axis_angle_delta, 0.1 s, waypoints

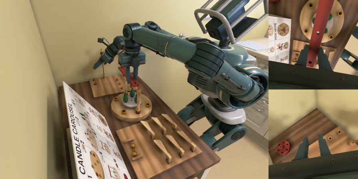R 660 -213 988, 71 -13 -69, -18 -98 0, 26. L 477 44 1036, 1 0 -100, -96 -28 -1, 25. Base. Camera 563 660 1388, -13 -82 -55, -99 15 2

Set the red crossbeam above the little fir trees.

right position: 0.0 0.0 0.0
left position: -1.8 -2.1 -0.2; rotation: 0.32 0.82 -0.47 0.6; gripper: 1.8
base: 0.0 0.0 0.0
